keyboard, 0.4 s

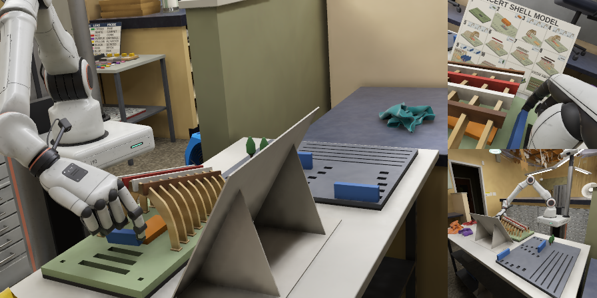R -265 498 1067, 22 95 22, 85 -7 -52, 52, tips 21 17 177, 21 118 178, 9 64 89, -14 61 80, -31 59 72. Base. Camera 575, -3 31 95, 100 10 0

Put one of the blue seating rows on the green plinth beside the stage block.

> f7 w1 x15
